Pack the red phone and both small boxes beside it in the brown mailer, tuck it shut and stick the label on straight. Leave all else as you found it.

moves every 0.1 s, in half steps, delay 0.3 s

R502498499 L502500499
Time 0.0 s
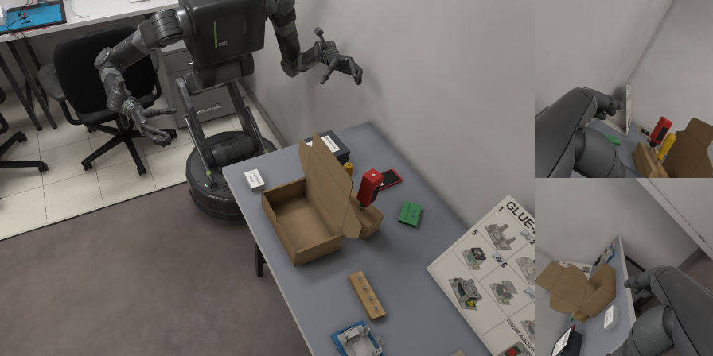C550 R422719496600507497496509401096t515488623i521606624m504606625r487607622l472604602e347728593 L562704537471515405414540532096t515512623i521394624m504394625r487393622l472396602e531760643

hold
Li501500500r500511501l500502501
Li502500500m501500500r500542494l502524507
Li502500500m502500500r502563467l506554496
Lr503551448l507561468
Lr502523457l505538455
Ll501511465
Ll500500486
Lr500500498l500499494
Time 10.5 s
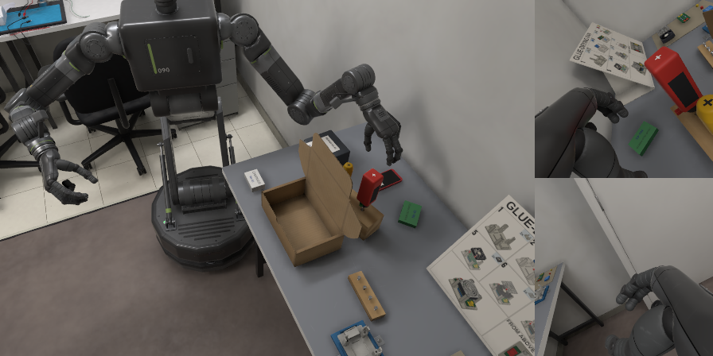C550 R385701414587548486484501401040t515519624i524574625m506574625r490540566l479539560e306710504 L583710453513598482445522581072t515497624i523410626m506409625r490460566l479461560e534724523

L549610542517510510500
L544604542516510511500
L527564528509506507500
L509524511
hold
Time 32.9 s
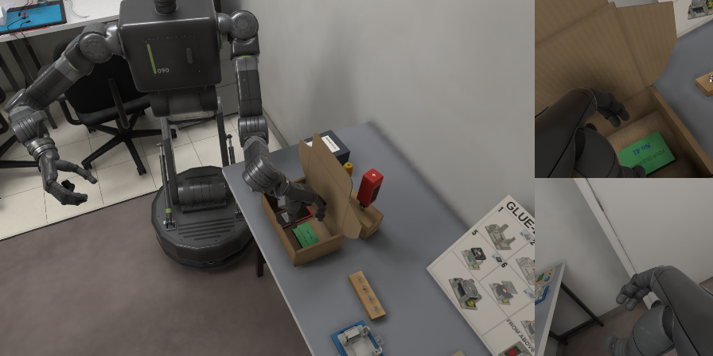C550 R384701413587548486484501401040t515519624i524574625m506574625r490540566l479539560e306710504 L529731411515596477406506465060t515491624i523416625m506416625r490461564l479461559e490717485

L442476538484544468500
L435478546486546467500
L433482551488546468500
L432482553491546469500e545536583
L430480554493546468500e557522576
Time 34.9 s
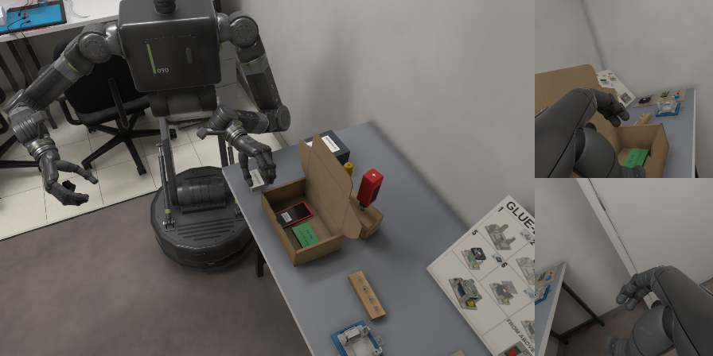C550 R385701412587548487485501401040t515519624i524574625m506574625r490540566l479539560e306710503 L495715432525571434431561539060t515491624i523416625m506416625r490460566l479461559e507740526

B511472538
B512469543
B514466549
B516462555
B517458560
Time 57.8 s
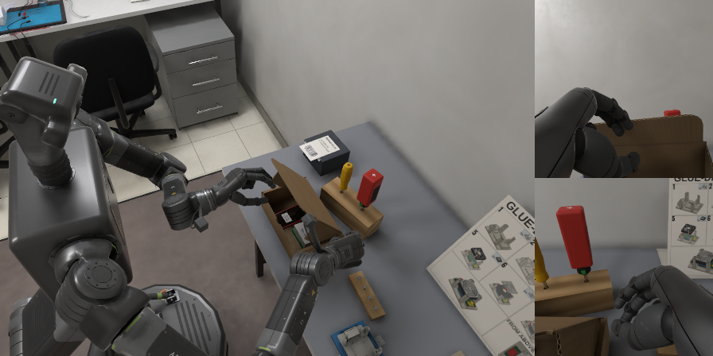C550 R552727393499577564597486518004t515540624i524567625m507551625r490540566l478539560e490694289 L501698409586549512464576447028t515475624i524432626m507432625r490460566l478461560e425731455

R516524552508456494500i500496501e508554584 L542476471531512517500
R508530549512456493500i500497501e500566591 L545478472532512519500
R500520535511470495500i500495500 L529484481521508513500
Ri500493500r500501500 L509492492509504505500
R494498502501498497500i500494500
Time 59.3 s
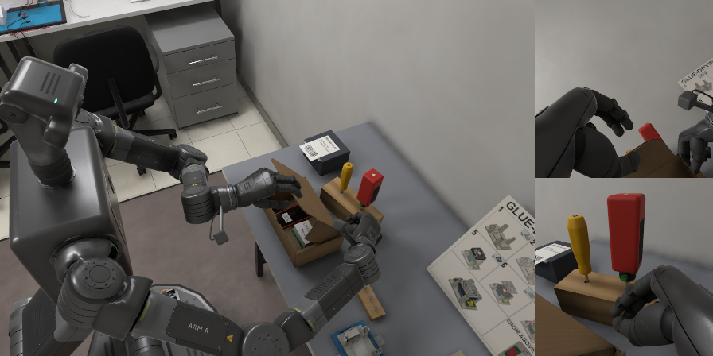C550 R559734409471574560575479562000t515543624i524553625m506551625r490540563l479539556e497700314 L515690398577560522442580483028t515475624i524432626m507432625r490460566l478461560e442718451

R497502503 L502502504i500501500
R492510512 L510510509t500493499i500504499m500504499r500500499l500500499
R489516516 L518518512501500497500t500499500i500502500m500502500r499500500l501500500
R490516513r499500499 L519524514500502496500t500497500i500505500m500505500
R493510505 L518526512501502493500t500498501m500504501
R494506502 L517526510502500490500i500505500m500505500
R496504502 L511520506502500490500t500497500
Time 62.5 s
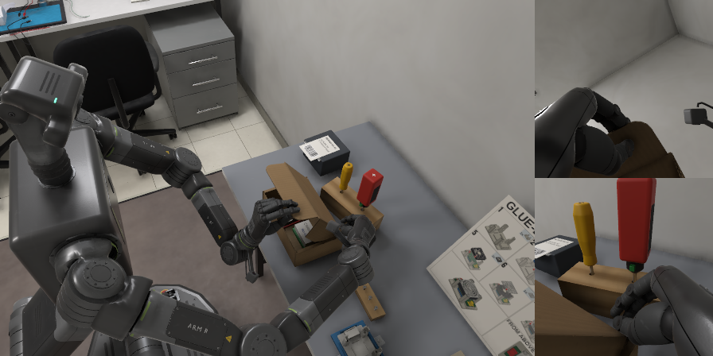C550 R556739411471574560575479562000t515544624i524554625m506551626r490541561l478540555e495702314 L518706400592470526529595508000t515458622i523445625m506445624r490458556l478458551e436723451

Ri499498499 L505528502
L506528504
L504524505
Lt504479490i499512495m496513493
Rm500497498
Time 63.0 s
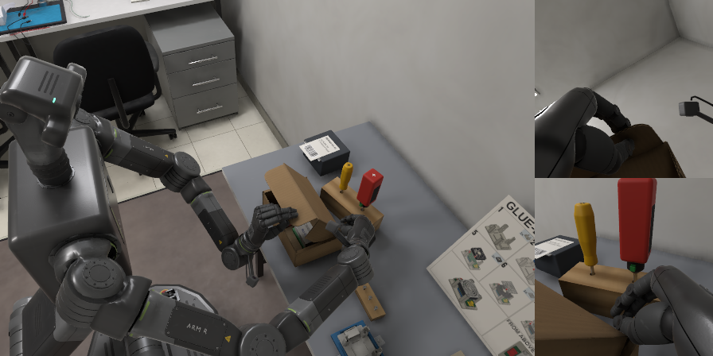C550 R556738411471574560575479562000t516545624i524554625m506552626r490541561l478540555e495702314 L518711400591468525531595508000t515458622i522446624m509445624r490457556l478458551e435725448

hold
hold
R496498502500502500500t500501499 L502510504499500507500t502487495i499507497m498508496
R498496501 L502520504497500512500t500499500i500501500m500501500
Rm499497499 L499526503496500515500t500501500i500499500m500499500
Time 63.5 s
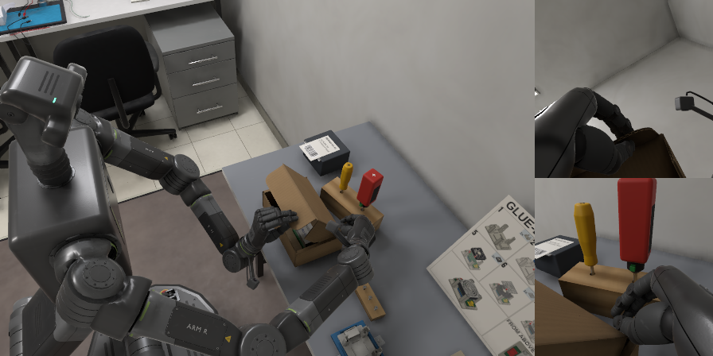C550 R556738411471574560575479562000t516545624i524554625m506552626r490541561l478540555e495702314 L518714400591468525531595508000t515459622i522446624m509446624r490457556l478458551e435725447

L496524502496498515500t500499499m500501500
L493524499494498522500t500500499i499500499m500501499
Rm500498499 L490526498491498530500
L488528498490500537500t500504500i500496500m500497499r500500501l500500501e478512520
L491528499490500537500t501504500i500496500m499499499r500502502l501502502
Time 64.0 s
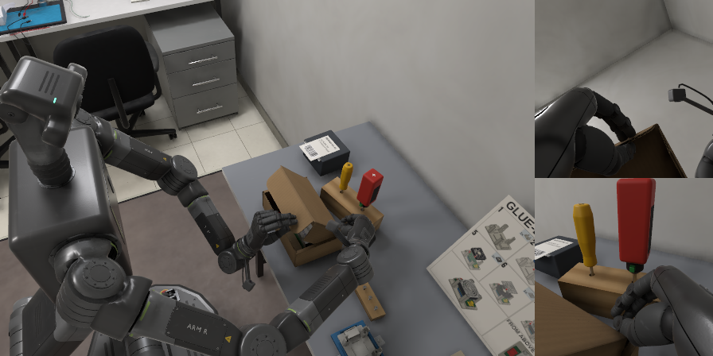C550 R556738411471574560576479562000t515544623i524554625m505551626r490541561l478540555e495702314 L517719400594477525522597506004t515461623i523443625m509442625r490457556l478458551e433727448

L494524502490500537500t501510500i501489500m498494499r500501504l500501503
L496520502490498537500t501508501i501492500m497499500r500501504l501502505
L496518502490498537500t501511500i501489500m496495499
L495516504490498537500t500508501m496495500r500500502l500500502
L499512507490500533500t500505500i500497500m496496499r500500502l500500502
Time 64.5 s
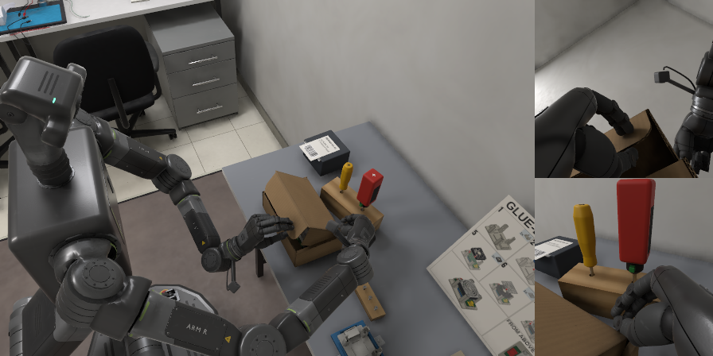C550 R556738411471574561576479562000t516545623i524554625m505551626r490541561l478540555e495702314 L515726399596506526494600498024t515471624i523434625m509430625r490458559l478459554e428730452

L501508508492500527500m497499500r500500502
Rt500502500m501497499 L506508508493500525500m498502500r500500502
R496496502 L506506508492500523500t500497500m501500501r500501503l501501502
R486482497 L505504507494500516500t500489499i500503500m502504500r500501500l501500500
R474468496t500503499 L502502504t501481496i499508499m502508499r500500497l501500497
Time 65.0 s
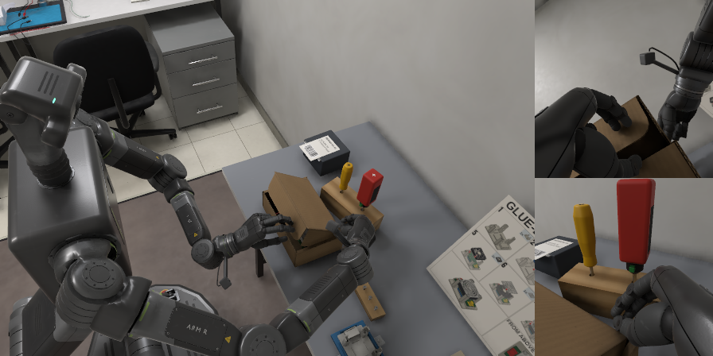C550 R556738411471574561576479562000t516545623i524554625m506551626r490541561l478540555e495702314 L514730398591532525469595492039t515479624i524427625m504422624r490459563l478460558e424732454

R463462494t500502499m499497499 Lt501480494i499509498m501509498r500500497l501500497
R455464496t501511495i499493498m498492496 Lt501491497i499505499m500505499r500500497l501500497
R450468495t500505498i499496499m499496498r500501497l500501498 L499498503t499517504i501493502m500496503r500500502l500500503
R451468497t500501499i500498499m500498498 Li501491502r500500502
R452472499t500500499m500496498r500501499l501500499 Lm500493504
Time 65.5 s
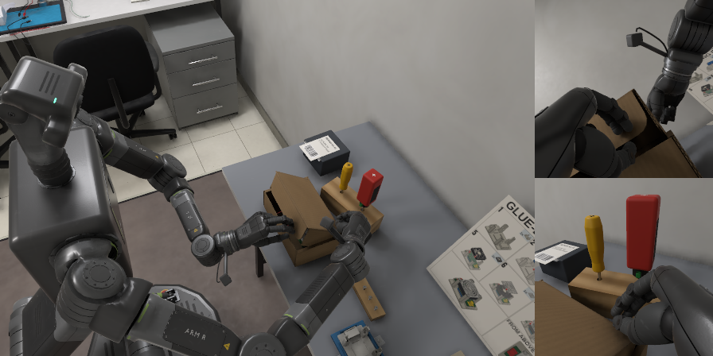C550 R551732410471574561576479562000t516545624i524554625m506551626r490541561l478540555e495700309 L515731399588540524461592489012t516460620i523435623m506431622r490459562l479461556e423732454

R452474499t500503499i499497499m500494498r500500502l501499501e497478467 Lm501494503r500500502
R448474496r500499503l501499502e497474467 Lm501493503r500500502e507496501
R447474494t500504499m500493497l500499502 Lr500500502
R448474496r500500502
R451478497t500503499r500500501 Lm500494501
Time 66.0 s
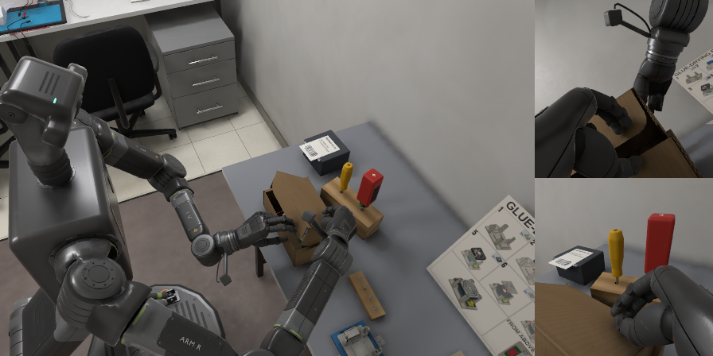C550 R540725409472574561576479561000t516546623i524554625m506552627r490542560l479541554e494695299 L515731399588541524461591489037t515479625i524427625m506429625r490459564l479461559e423733454

R464488498l501500501
hold
Lm500494501
hold
R494502502 Lm500493501
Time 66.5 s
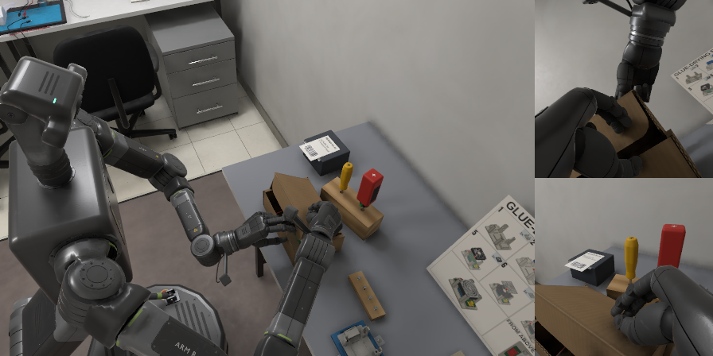C550 R531719408472574561576478561000t516546623i524555626m506553627r490541562l479540556e493691293 L514731399588541524461591489038t515480625i524427625m506427626r490459566l479461559e423732455

R492510501498500501500 L497502503500500504500
R485522500498502501500 L490512502499502509500
R481532497498504501500 L485520500498504510500
R481536495 L482524499
R483534496 L479520496
R488532498 L475508493
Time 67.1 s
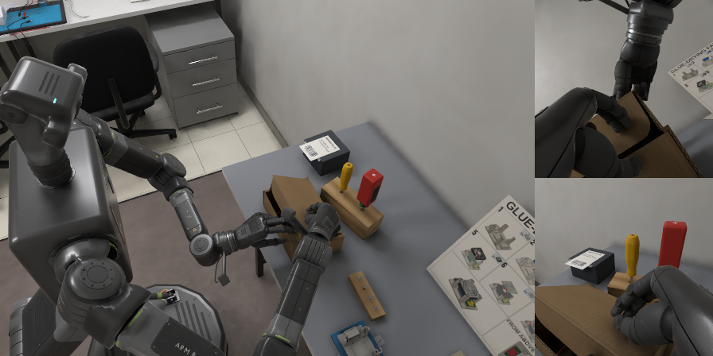C550 R529721408473574561577478561000t516546623i524554625m506552626r490541562l479540556e493691292 L513733399587544523458590489038t515480625i524427625m506426625r490459566l479461559e423732455

R489532500 L472498490
R494530501t500505499i499496499m500494497 L468492487m500497501
R494532501t500507498i499496498 L466488486m500504499e494504501
R496536500t500502499i500498499m500497498r500501498l500500498 L467484488m500505499
R496530500 L475486491m500505499
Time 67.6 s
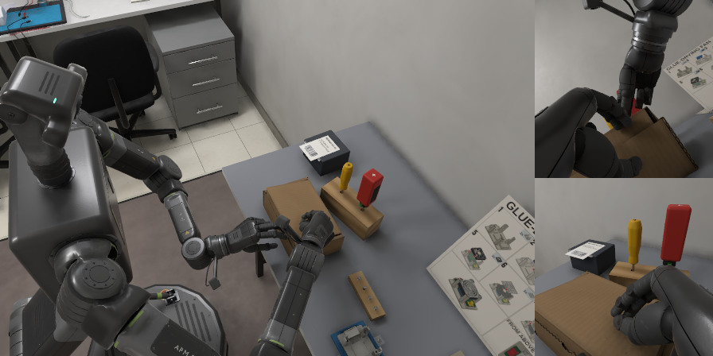C550 R527728407473574561577479560000t516545623i524554625m506551626r490541562l479540556e491694291 L507737397586545522456589489041t515480625i524427625m506421626r490459566l479461559e419735455

R498518501r500500499
Rt500502499m499498499 L496496500
hold
hold
hold
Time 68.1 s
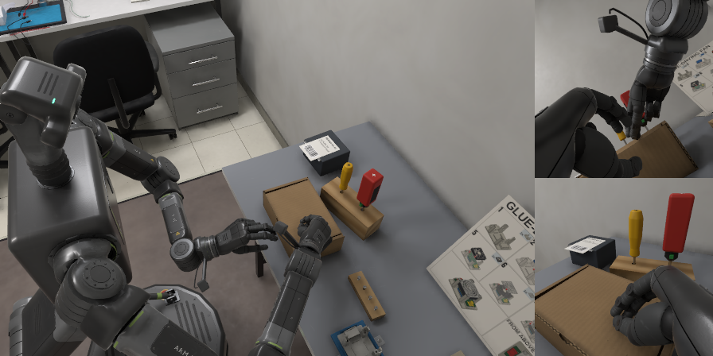C550 R526733406473574562577478560000t516545623i524554625m507551625r490541560l479540555e490696291 L502734395586545522456589489038t515480625i524427625m506426625r490459566l479461559e417736455

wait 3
L500500500
hold
hold
L501498502
R500512500 L498498510t500496500i500503500m500503500
R500504500 L484496548498500501500t500494500i500505500m500505500
R500494500 L470494591494500502500i500505500m500505500e458484585
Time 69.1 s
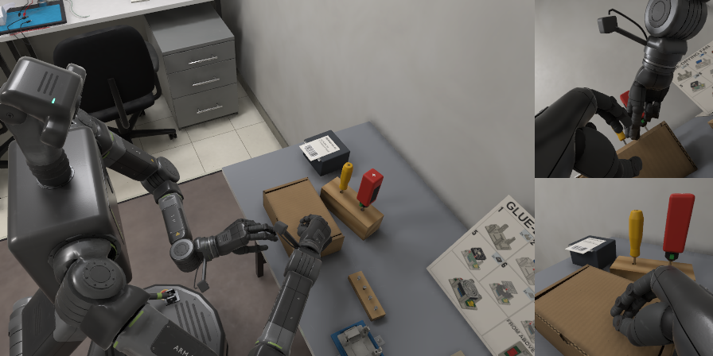C550 R526733407473574562577478560000t516545623i524554625m506552625r490541561l479540555e490696291 L502734394586545522456589489038t515480625i524427625m506427625r490459566l479461559e417736454

R500484500t499502500m500496499 L463494621494500502500t500495499i500502500m500502500e446472608
R504474498499500498500 L465492622494500502500t501487497i499506499m500506498r500500498l500500498e443462605
R512470493500498496500 L467492621495498504500t500500499i500501500m500501500r500500501l500500501e438456599
R520472487501494493500t500502499m500498499 L471490619495498504500t500503500r500500501l500500501e437448592
R529478481502492490500 L482494621497496503500t499506501e441442586
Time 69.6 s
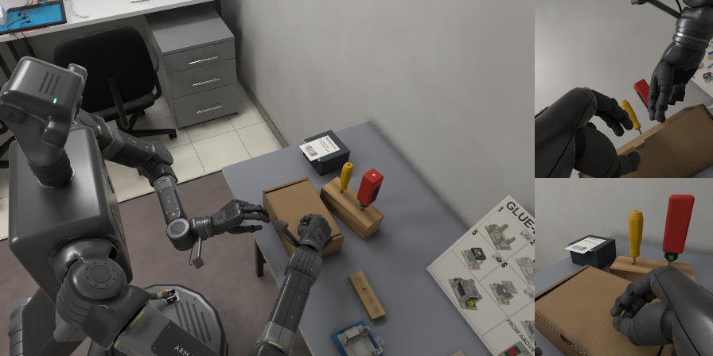C550 R526731406472574561577479560000t516545624i524554625m506551625r490541561l479540555e490695291 L496733412586547520455588486026t515473624i524432625m506432625r490459566l479461559e411733468

R534484477502490488500 L498496621497496503500e447440575
R536490473503488486500 L525500618495496504500e466444558
R536492473504488485500 L549504608495496504500e487452540
R536496472506488484500 L570506596494498502500e508464525
R535496470506488484500 L582508589494498502500e523474514
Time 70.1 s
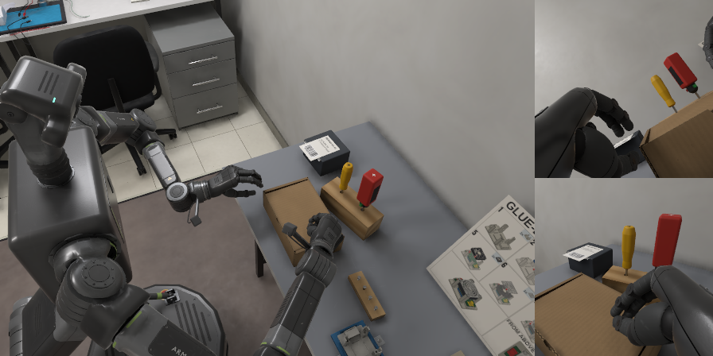C550 R533726402475576560572473564000t516544624i524554625m506551626r490541561l479540555e490693289 L492732443583551520452586482025t515473624i524433625m506433625r490460566l478461560e396720491

R533498471506488484500 L589510586493498505500e533482505
R532498473508488483500 L592508582493498505500e541484500
R528500473509488485500 L593508580493498503500e546486495
R526500474510490487500 L586506574493498503500e549490492
R516498482507494491500 L555502548
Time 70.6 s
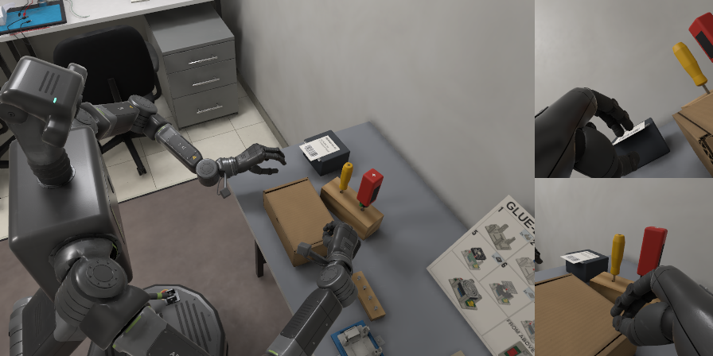C550 R542725395478576561560461570000t516544624i524554625m506551626r490541561l479540555e488698289 L512735466581555519449583477026t515474624i524433625m506433625r490460566l478461560e398711498

Rt500502499
L499498498500500500500
L497498497
Rm499499499
hold
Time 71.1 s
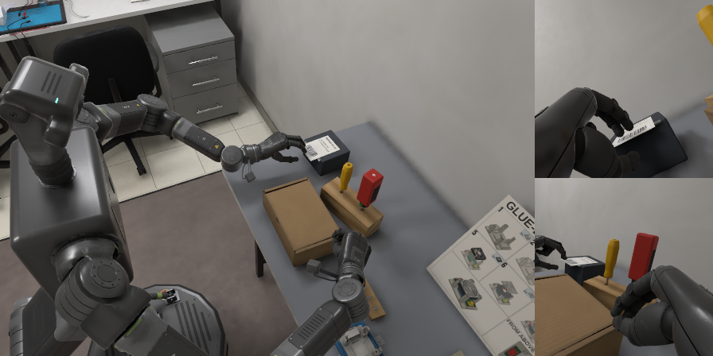C550 R547725391481574564552452571000t516544623i524554625m506551626r490541561l479540555e487703291 L527736479580557518448581473026t515474624i524433625m506433625r490459566l478461560e406708497

hold
hold
Rm500498499 L497498497
hold
hold
hold
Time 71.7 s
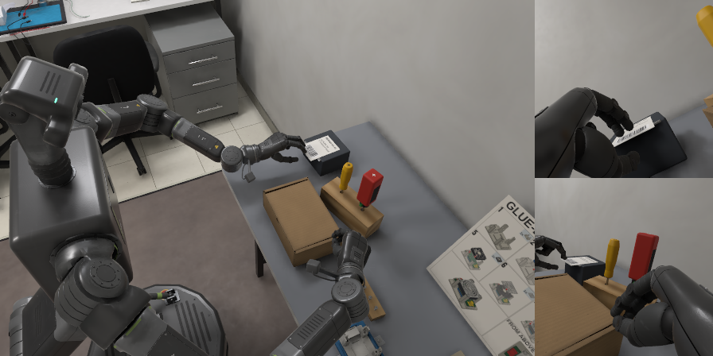C550 R547725391481574564552452571000t516544623i524554625m505551625r490541561l479540555e487703291 L527736479580557518448581473026t515474624i524433625m506433625r490459566l478461560e406708497

L512500508t500496500i500505500m500505500
Rm501498499 L526502515
L534502518t500496500i500505500m500505500
L531502517t500496500i500503500m500503500
L520498511t500501500i500501500m500501500
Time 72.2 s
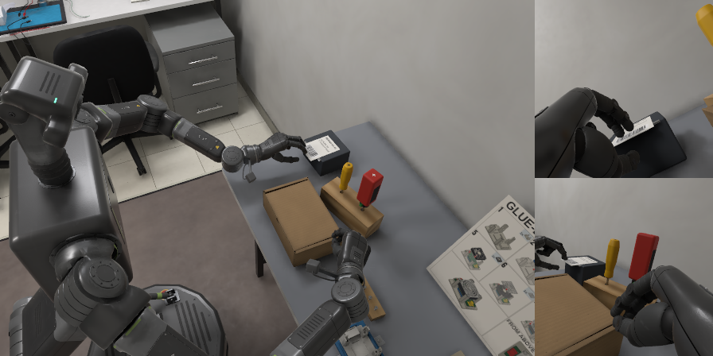C550 R546725391481574564552452571000t516544623i524554625m505551625r490541561l479540555e487703291 L528736479580557518448581473021t515472624i524435625m506435625r490459566l478461560e407709496

Lt500496499i500502499m500503499r500500499l500500499
Lt501495499i500503499m500503499r500500497l501500497
Lm500504498
Lt500497499m500503499r500500497l501500497
Lr500500497
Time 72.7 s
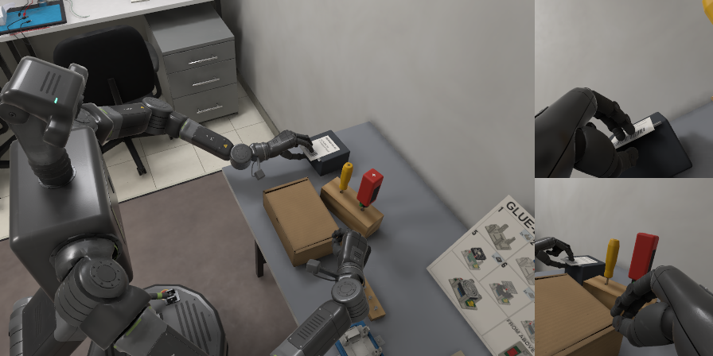C550 R547725391481574564552452571000t516544623i524554625m506551625r490541561l479540555e487703291 L534737482580557518448581473013t515467624i524440625m506439625r490459566l478461559e411709494

Lr500499498l500499498
Lr500499498
Lr500499498l500499498
L497498499
L489486496r500499498
L482472493l500500499
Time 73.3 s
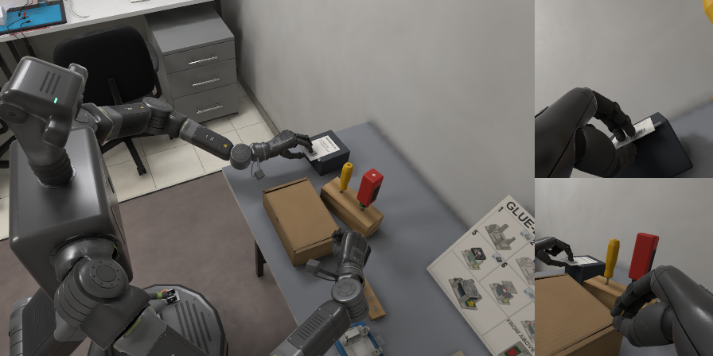C550 R547725391481574564552452571000t516544623i524554625m506551625r490541561l479540555e487703291 L534737482580557518448581473007t515463623i524442624m507440625r490459561l479460555e411709494

L479462492t500498500i499502500m500503499r499499498e487480516
Rm499499499 L478460490t500497499l500499498e487480516
L475454487502500495500t500501502i500502501m500503501r500502508l500502506e485482515
L470446485505500491500t500501502i501502501
L466438482506500489500i501503501m500503501
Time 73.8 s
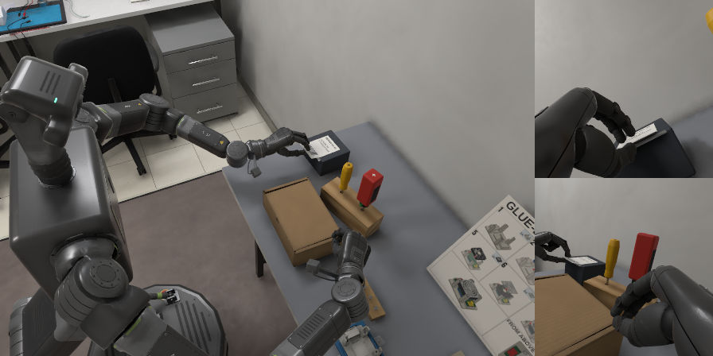C550 R547725391481574564552452571000t516544623i524554625m506551625r490541561l479540555e487703291 L531732481580557518448581473004t515462622i523443624m507443624r490458558l478459553e409707496

L465438480506500489500t500497500i500505500m500505500
Rm500498500 L471448473506500489500t500496500i500505500m500504500
L484468478t500496500
Lt500496500
Lt500497499i499503499m500502499
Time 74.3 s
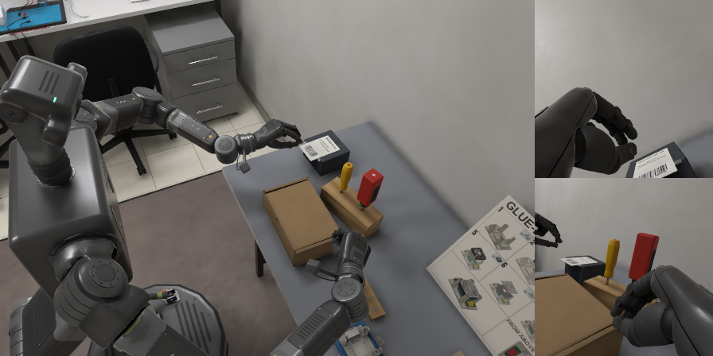C550 R546725391481574564552452571000t516544623i524554625m505551625r490541561l479540555e487702291 L523718476584550520454586476000t515462624i524447626m507448625r490460566l478461559e404704500

Lt500492497i498505498m499505498r500500498l501499499
Lt501489496i498506497m499506497r500500497l501499497
L498502501t501492497i499504498m499503498r500500498l501500498
L502518504499500503500t501499499i500498500m500497500
L506536508498500505500t500509501i502489501m500488501r500500501l500500502
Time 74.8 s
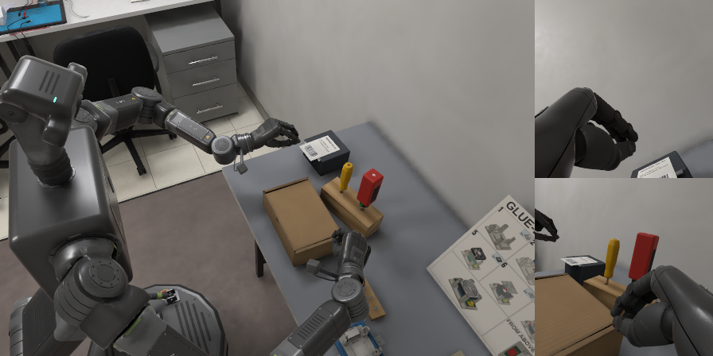C550 R547725391481574564552452571000t516544623i524554625m506550626r490541561l479540555e487702291 L522716474585549520456587477000t515459624i523450625m506450625r490460565l479461559e403704500

Rt499503500m501498499 L508548509496500506500t500515501i501485501m501483501r500500502l500500502
L510548509496500506500t500514501i500485501
L510546509496500506500i499492500l500500501
L508546509497500508500i499497499e509506492
Rt500502499m499498499 L508548509495500509500e510506493
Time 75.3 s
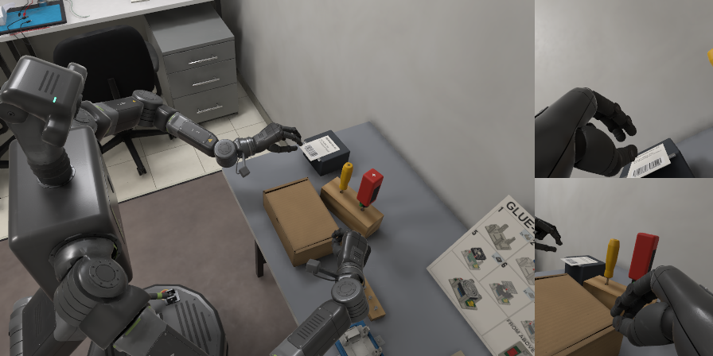C550 R547725391481574564552452571000t516544624i524554625m506550626r490541561l479540555e487702291 L524723476583552520453585476015t515468625i525438626m506437626r490460565l479461559e404706499

L508540509496500506500e509508492
L505526507e504508494
Rt500502499
L497498499
hold
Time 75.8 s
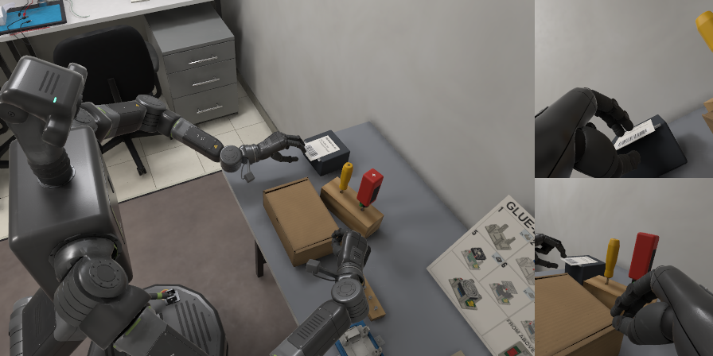C550 R547725391481574564552452571000t516544624i524554625m506551626r490541561l479540555e487703291 L526736478580557518448581473025t515473625i523433625m507433626r490460566l479461559e406709496

hold
hold
hold
L498496501
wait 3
Rt499503499 L512498508t500495500i500503500m500505500
L526500515t500494500i500504500m500506500
L537502519i500504500m500506499
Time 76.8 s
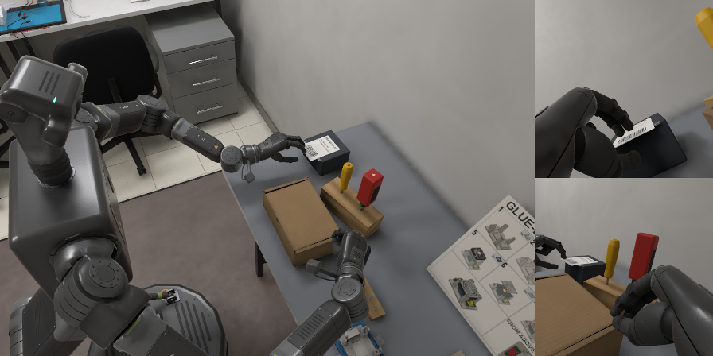C550 R547725391481574564552452571000t516544624i524554625m506550626r490541561l479540555e487702291 L526736478580557518448581473025t515473625i523433625m507433626r490460566l479461559e406709496

L532502519t500497500i500504500
L520500511t500493498i500503499m499504498
Lt500499500i500501500m500501500
Rt500502499 Lt500496499i500501500m500501500
Lt501492497i499504499m500503499r500500497l500500498
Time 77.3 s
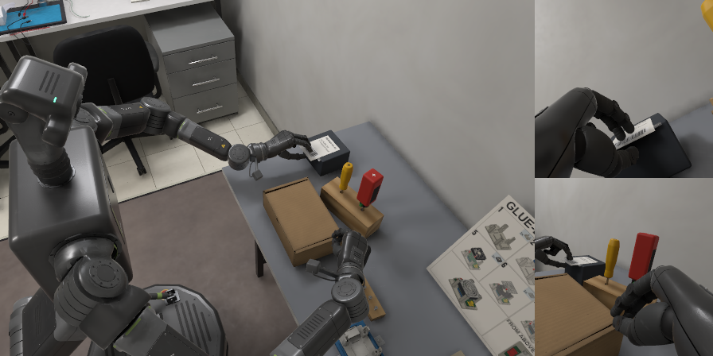C550 R547725391481574564552452571000t516544624i524554625m506550626r490541561l479540555e487702291 L533736482580557518448581473014t515467625i523438625m507439625r490460566l479461559e410709494

L498498501t500497500i500503500m500504500r500500501l500500501
Li500503501r500500501l500500501
Lt499506502i501502501m500498501
Li500504500
Rt499503500 Li500506500
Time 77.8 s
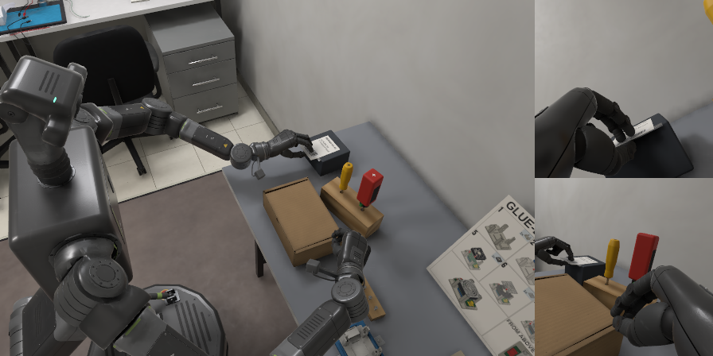C550 R547725391481574564552452571000t516544624i524554625m506550626r490541561l479540555e487702291 L534736482580557518448581473003t516460623i523442624m506442625r490460564l478461558e411709494

Li500505500
Lt500494499i499502499m500504499
Rt500503499 Lt501483494i498506496m499509496r500500497l501500498
Lt503473489i497511494m499513494
L498498501t502478490i497513494r500500497l501500497
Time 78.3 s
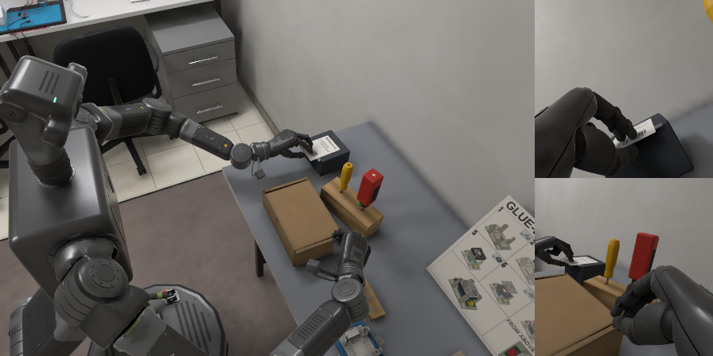C550 R547725391481574564552452571000t516544624i524554625m506550626r490541561l479540555e487702291 L534736482580557518448581473007t515465624i524446626m507440626r490460566l478461560e411709494

Rt500502499 L492494497t502482492i497515493m499512494r500500497l501500497
L487486495t502482492m499512494r500500497
L482478493r500500497l500500498
L478474490t503481491i496515493r500500497l500500498e489484516
L479472492
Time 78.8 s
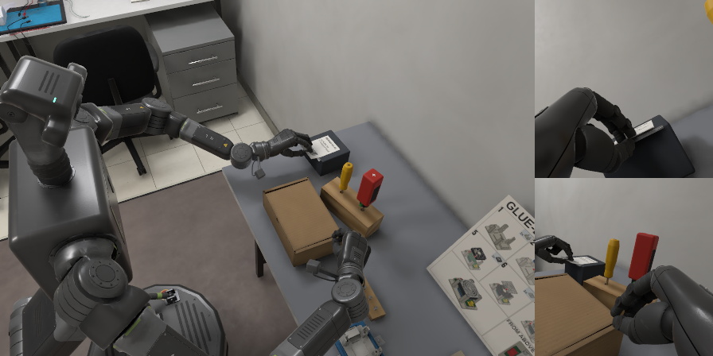C550 R547725390481574564552452571000t516544624i524554625m506550626r490541561l479540555e487702291 L534735482580557518448581473000t515457622i523446625m506444624r490460563l479461557e411709494

L486470493i498514494r500499497l500499498
L486460493502500495500
L483446492505500491500
L478438490506500489500t502480491i496512495r499499499l500499499
L478432483507500486500e490484511
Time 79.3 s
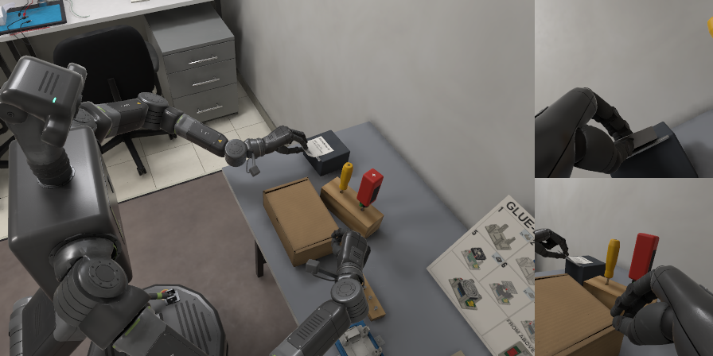C550 R546725390481574564552452571000t516544624i524554625m506550626r490541561l479540555e487703291 L530730480580557518448581473000t515457622i521448624m506447623r490460558l479461553e408706497

L481440465505502487500
L484452444504502489500r500499499l500499499
L489474418504504494500
L492490405501504497500e531522476
L493498398500504500500e537524471
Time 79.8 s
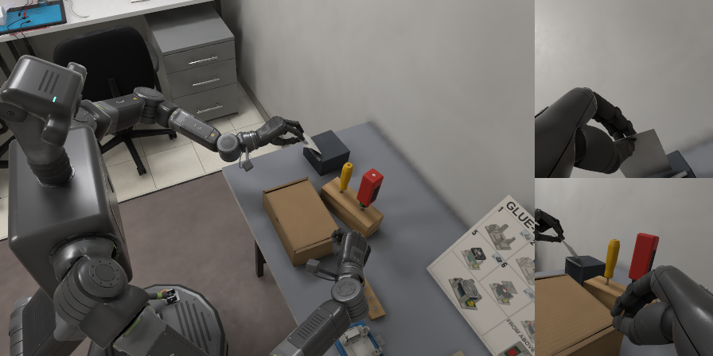C550 R546725391481574564552452571000t516544624i524554625m506550626r490541561l479540555e487702291 L526715476585548520456587477000t515458623i523449625m506447623r490459557l478459552e405703500

L493500398500504500500e540526466
L493500398500506500500e540528461
L493500398e542528456
L493500398500504500500e542528451
L493500398500506500500e542528445
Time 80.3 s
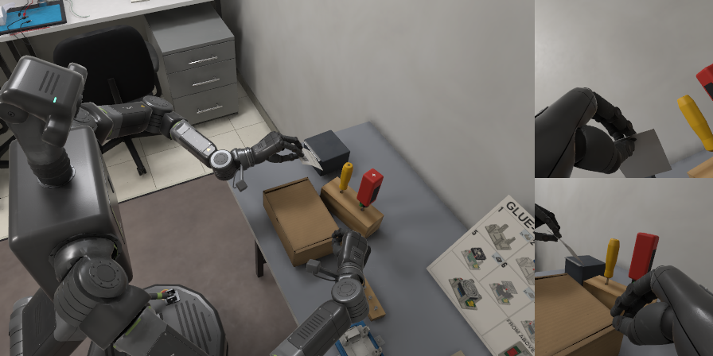C550 R547725391481574564552452571000t516544624i524554625m506550626r490541561l479540555e487703291 L524712453587546518457588480000t515458623i523449625m506447623r490458556l478458551e413709493

L494500400e539526444
L495500407499504498500e538524442
L494500440
L496500476500502500500
hold
